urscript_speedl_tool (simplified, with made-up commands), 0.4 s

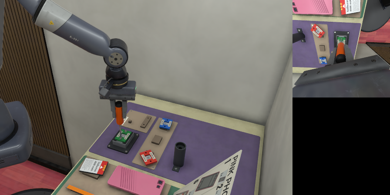R -83 571 716, 0 100 -1, -100 0 6, 23. Base. Camera 714, 1 57 82, 100 -1 0

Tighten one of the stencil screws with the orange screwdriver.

speedl(in_tool([0.001, 0.002, 0.010, 0.02, -0.01, -1.14]), a=5)
rq_move(221)
set_base([0.000, 0.000, 0.000])
